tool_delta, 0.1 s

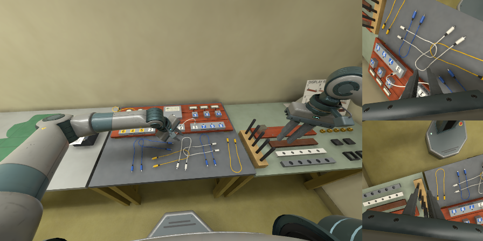R 439 425 295, 0 100 0, -94 0 35, 26. L -11 586 422, 38 88 27, -60 46 -66, 26. Base. Camera 686, 0 73 69, 100 0 0

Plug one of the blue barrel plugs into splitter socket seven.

R500500500500500500500 L488534497493511465500 B500500500
